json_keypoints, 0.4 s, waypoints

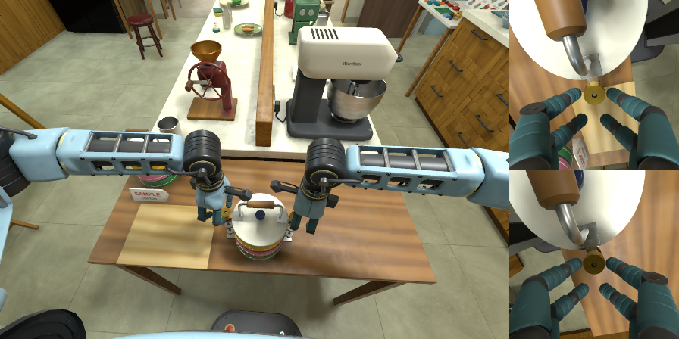R 374 -102 166, 0 0 -100, 98 -22 0, 28, tips 18 -22 131, 19 22 131, -19 15 129, -19 -15 129. L 381 115 166, 0 0 -100, -98 22 0, 30, tips 19 23 131, 19 -23 131, -19 -16 129, -19 16 129. Base. Head 4 53. Camera 128 5 684, 60 4 -80, 6 -100 0
{"right": {"points": [374.2, -102.2, 285.7, 350.4, -97.1, 165.8, 397.5, -107.6, 165.7], "thumb": [18.2, -22.3, 130.7], "index": [18.6, 22.2, 130.8], "middle": [-18.6, 14.7, 128.8], "ring": [-18.6, -14.7, 128.6]}, "left": {"points": [380.4, 115.0, 286.4, 356.3, 120.6, 166.4, 405.1, 109.6, 166.5], "thumb": [19.2, 22.8, 131.0], "index": [18.6, -23.4, 131.3], "middle": [-18.6, -16.2, 128.9], "ring": [-18.6, 16.0, 129.0]}, "base": [0.0, 0.0, 0.000], "head": [0.065, 0.919]}

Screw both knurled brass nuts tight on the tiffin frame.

{"right": {"points": [392.3, -95.8, 285.5, 380.0, -110.9, 165.5, 404.9, -80.7, 165.5], "thumb": [18.5, -16.5, 131.4], "index": [18.6, 18.4, 130.8], "middle": [-18.6, 16.9, 131.3], "ring": [-18.6, -16.7, 131.1]}, "left": {"points": [362.1, 109.2, 285.5, 349.5, 94.2, 165.5, 374.5, 124.5, 165.6], "thumb": [18.2, 17.8, 131.0], "index": [18.6, -17.4, 131.3], "middle": [-18.6, -16.7, 130.9], "ring": [-18.6, 16.6, 131.0]}, "head": [0.064, 0.918]}
